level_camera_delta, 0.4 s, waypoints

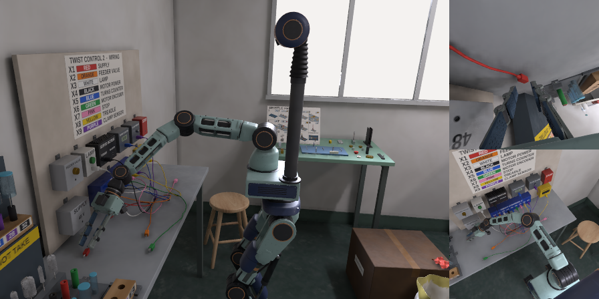R -487 698 1059, -29 64 -71, 92 -1 -38, 34. Base. Camera 744, 1 30 95, 100 -2 0

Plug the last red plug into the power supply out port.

R499518499500500500500 B500500500
